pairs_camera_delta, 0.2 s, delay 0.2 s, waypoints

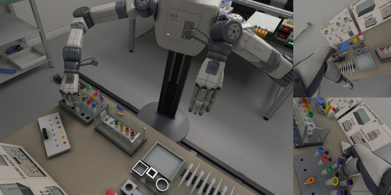R -330 24 938, -8 79 60, 5 61 -79, 7, tips 15 36 124, 24 59 125, 6 57 125, -10 40 61, -21 39 54. L 168 1 676, -9 70 71, 37 -63 68, 96, tips 15 12 123, 21 -106 124, 4 -106 125, -13 -107 122, -28 -104 102. Camera 1593, 9 -70 -71

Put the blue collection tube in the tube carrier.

R: position x=+1 y=-11 z=-11 rotation rx=+0.2 ry=+0.2 rz=-0.1 grip=-7 thumb thumb_x=+1 thumb_y=+12 thumb_z=-4 index index_x=-1 index_y=-7 index_z=-2 middle middle_x=+0 middle_y=-4 middle_z=-2 ring ring_x=+0 ring_y=+1 ring_z=-3 little little_x=+0 little_y=+1 little_z=-2 | L: position x=+0 y=+0 z=+0
